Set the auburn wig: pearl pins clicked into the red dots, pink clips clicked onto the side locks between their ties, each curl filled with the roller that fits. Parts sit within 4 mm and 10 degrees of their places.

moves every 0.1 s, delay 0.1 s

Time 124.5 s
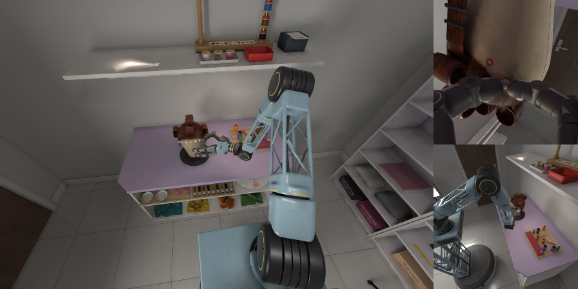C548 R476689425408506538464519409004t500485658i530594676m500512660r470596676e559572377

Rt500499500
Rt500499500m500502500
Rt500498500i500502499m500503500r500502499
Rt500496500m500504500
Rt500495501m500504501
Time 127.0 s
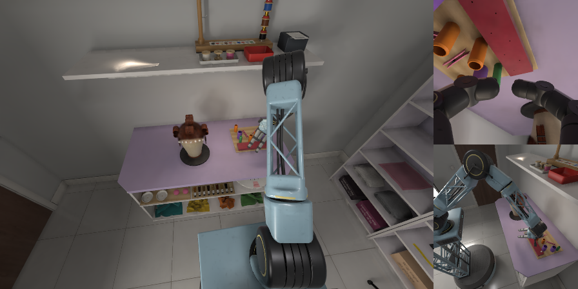C548 R569704450465593516467504406014t500480658i530625657m500517661r470625657e547558370

R551517520491502480500
R545518518492502482500
R535518514494502485500
R525517511495501488500
R514513506497501492500
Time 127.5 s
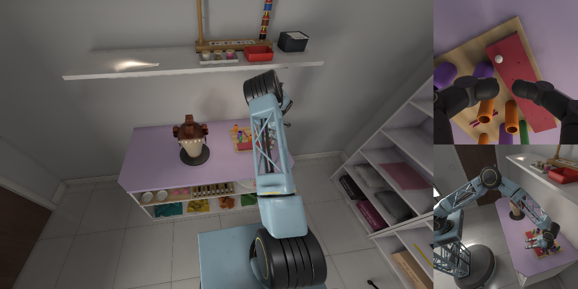C548 R594713459495600502464500407014t500480658i530625657m500517661r470625657e539578381

hold
R500501500500500499500
hold
hold
R500505500
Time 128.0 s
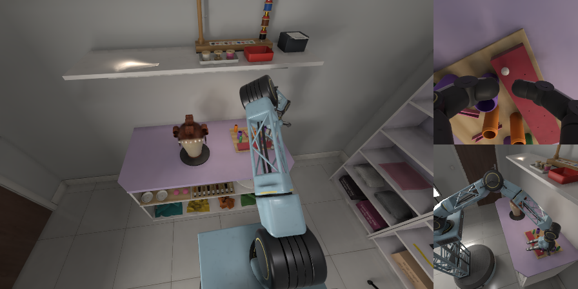C548 R596716460500600500464500407014t500480658i530625657m500517661r470625657e537584383

R500511500
R500515500
R500515499
R500512499
R500509500
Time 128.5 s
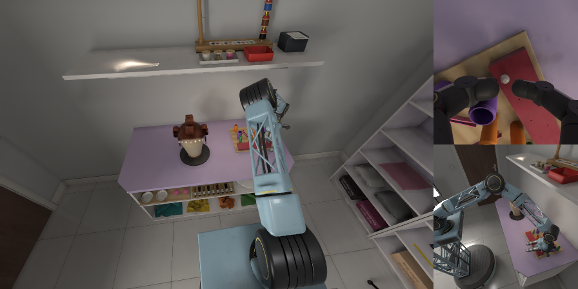C548 R596722460500600500464500407014t500480658i530625657m500517661r470625657e537588385

R500506500
R500503499
hold
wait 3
Rt500502500m500497499
Rt500505500m500494499
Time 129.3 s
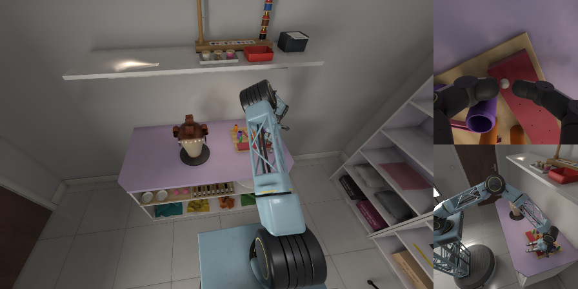C548 R596724460500600500464500407014t500480658i530625657m500517661r470625657e537589385

hold
Rt500504500m500495500
Rt500504500m500496500
Rt500499500m500499500
Rt500501498i500498501m500496497r500498502
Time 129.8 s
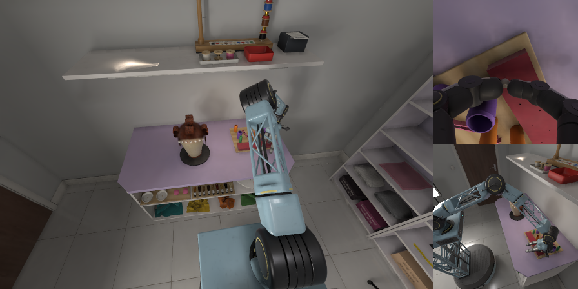C548 R596724460500600500464500407004t500485658i530625657m500512661r470625657e537589385

Rt500503497i500494505m500492495r500493506
R500498500t500505497i500492507m500491495
R500491500i500492506r500492506e502492497
R500483500t500506497i500492506m500491495r500492506
R500479500500500501500i500492506r500492506
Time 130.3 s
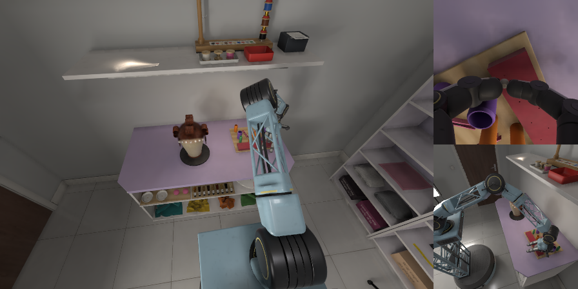C548 R596722460500600500464500407004t500484658i530616664m500511660r470617664e538588385

R499479499499501502500i500492505r500492505
R495479494498503506500i500492505r500492505
R488478488496505510500i500492505r500492505
R480480480495507514500i500492505r500492505
R471483474494508517500i500493504r500492505
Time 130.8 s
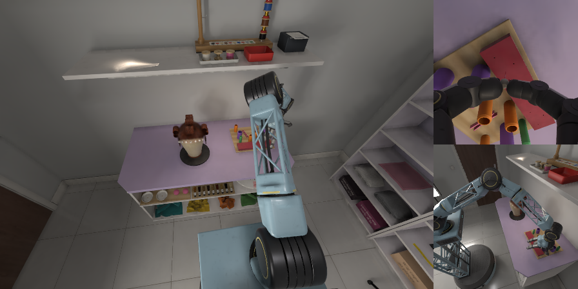C548 R592710456489599497459492409004t500484658i530605672m500511660r470605671e539580382

R464485469492509520500
R458486467491510522500
R455489467492510522500
R453491468492510522500i500498500r500500499
R451492471491510523500e517492495
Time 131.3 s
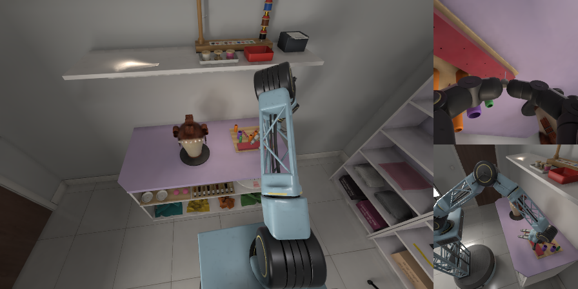C548 R570703439453588490451465420004t500484658i530599675m500511660r470598675e545570377

R449494474491510523500
R448494478492511523500i500498501r500497501
R445494482492511523500
R444494488492510523500
R443495492492510523500
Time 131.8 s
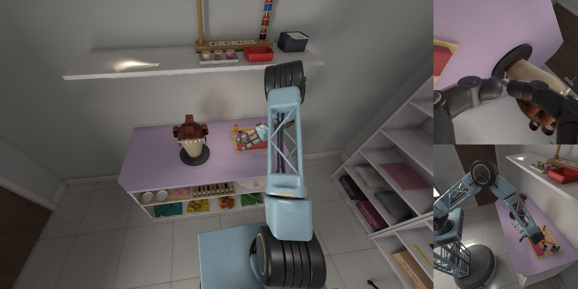C548 R541699428421560492457435437004t500484658i530595676m500511660r470596676e552567375

R443495496492511523500
R443495499492511523500
R442496502492510523500
R443496505492510522500
R449497506493510520500
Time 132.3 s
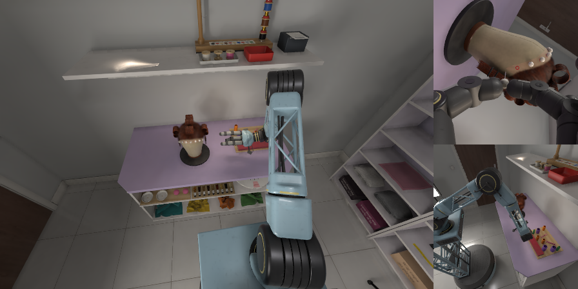C548 R510695427403523502478414455004t500484658i530595676m500511660r470595676e554574379

R456498506494509518500
R465500505495508515500
R474500504496506511500
R486500502
hold
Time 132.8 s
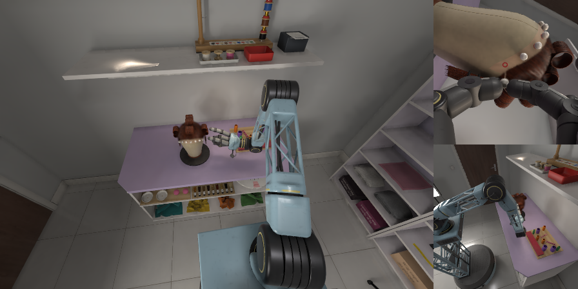C548 R490693430401498514497406465004t500484658i530595676m500511660r470595676e555585383

hold
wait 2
R499500500
R498500500
hold
hold
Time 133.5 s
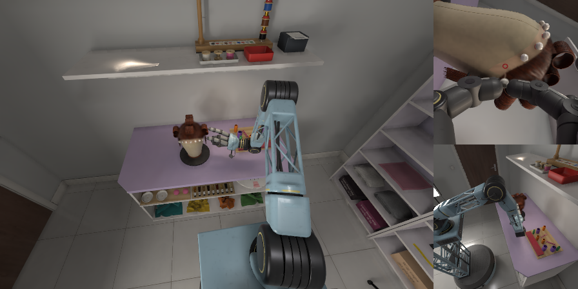C548 R489694431401498515497406465004t500484658i530595676m500511660r470595676e554586384

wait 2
R498500499500500499500
R496500499500500497500
R495500499500500496500
R495500499499500496500
R496500500
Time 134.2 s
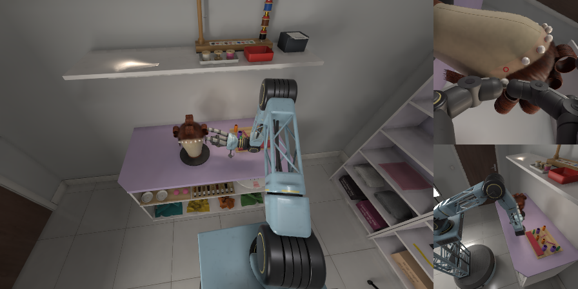C548 R488694430401502515493407465004t500484658i530595676m500511660r470595676e553583383

R496500501
R496500501
hold
R498499500
hold
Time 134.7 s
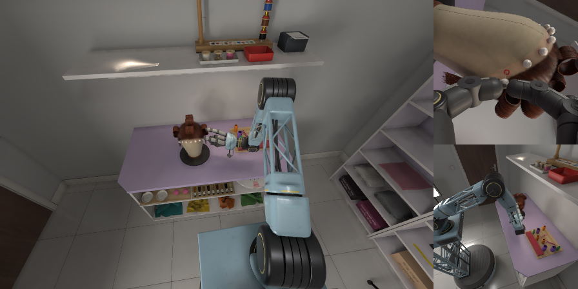C548 R486694430401503515492406466004t500484658i530595676m500511660r470595676e551582383

R498500500
hold
R498500500
hold
R497500500
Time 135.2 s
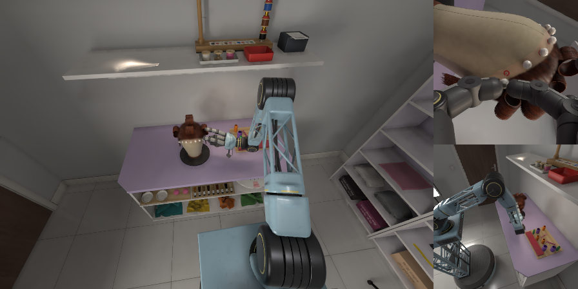C548 R485694430401503515492406466004t500484658i530595676m500511660r470595676e551582383

R496500501
hold
hold
hold
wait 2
R498499500
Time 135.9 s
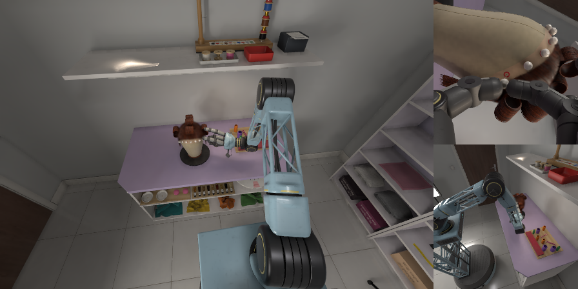C548 R484694431401503515492406466004t500484658i530595676m500511659r470595676e550582383

R496499500
R495500500
R494500501
R493500501
R492500501
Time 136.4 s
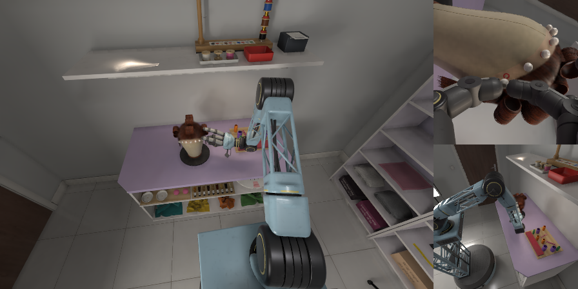C548 R482694431401503515492406466004t500484658i530595676m500511659r470595676e549582383

R492500501
R491500501
R489500500
R488500500
R488500501
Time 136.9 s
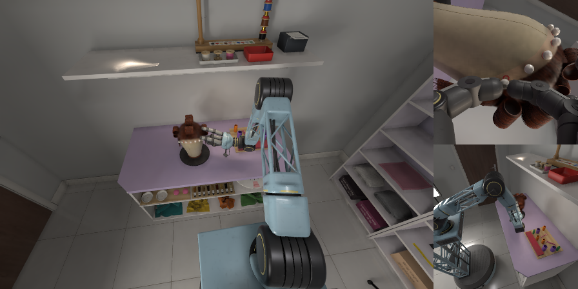C548 R480694431401503515492406466004t500484657i530595676m500512659r470595676e548582383

R489500501
R491500500
R493500500
R494500500
hold
Rm500491497
Rt500503499m500496499
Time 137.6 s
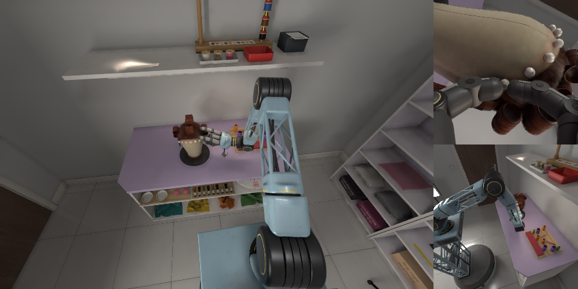C548 R478694432401503515492406466004t500484657i530595676m500512659r470595676e547582383

Rt500499500m500499500
R500500499m500501500
R509501498t500499500
R520501497t500498500m500502500
R527500496t500496500i500511494m500505500r500511494
R522500497t500493500i500517491m500508501r500517491
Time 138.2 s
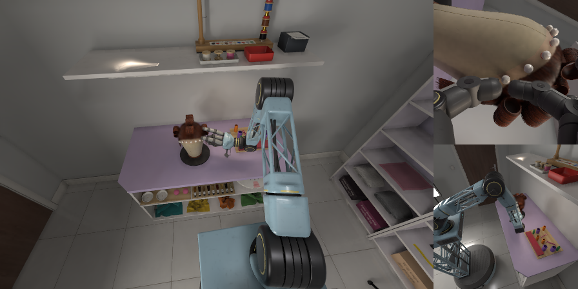C548 R483694431401503515492406466007t500483657i530595676m500513659r470595676e549582383

Rt500490501i500517490m500511501r500517490
R501500500i500516489m500509501r500516490
Ri500514489r500514490
Rt500497500i500511491r500511491
Ri500507494
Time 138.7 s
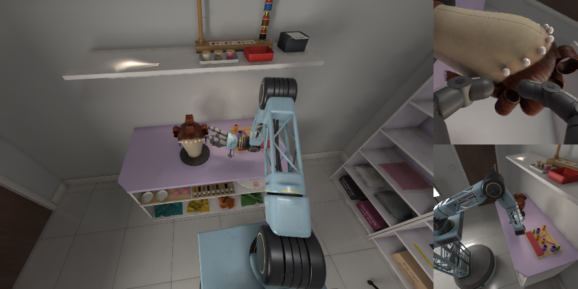C548 R487694430401503515492406466028t500473658i530619661m500525660r470620661e552582383

Rt500499501m500501501r500503497
Rt500491509m500509508
Rt500473518m500530518
Rt500449519i500501500m500546518
Rt500445511m500551511
